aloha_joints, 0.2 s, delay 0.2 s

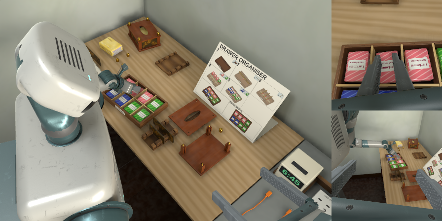R joints 38 45 -7 128 -51 84 -22, 387 -153 581, -22 91 -34, 97 19 -14, 128. L joints -34 28 33 101 28 -42 17, 323 702 55, 55 38 -74, 57 -82 0, 24. Torso joints 937. Base. Camera 134 -376 1205, 20 60 -78, 95 -31 0
[-0.601, 0.484, 0.584, 1.763, 0.489, -0.740, 0.302, 0.19, 0.664, 0.788, -0.117, 2.232, -0.895, 1.463, -0.381, 1.00, 0.937, 0.000, 0.000, 0.000]

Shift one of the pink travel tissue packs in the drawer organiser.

[-0.590, 0.481, 0.569, 1.730, 0.489, -0.715, 0.292, 0.19, 0.664, 0.788, -0.117, 2.232, -0.895, 1.463, -0.381, 1.00, 0.937, 0.000, 0.000, 0.000]
